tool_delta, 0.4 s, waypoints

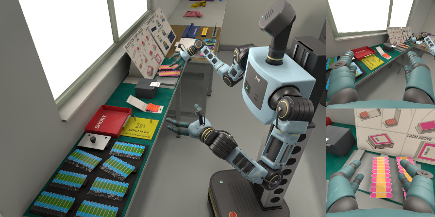R 37 783 1539, -82 57 -3, -4 0 100, 84, tips 19 -50 131, 19 50 131, -19 50 132, -19 -49 132. L 61 615 757, -51 12 85, 85 -7 52, 112, tips 19 66 131, 19 -66 131, -19 -66 131, -19 66 131. Base. Camera 1675, -2 60 80, 100 3 0

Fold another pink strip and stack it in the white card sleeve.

R473499542500500500501t500500500i500500500m500500500r500500500 L500500500500500500500 B500500500
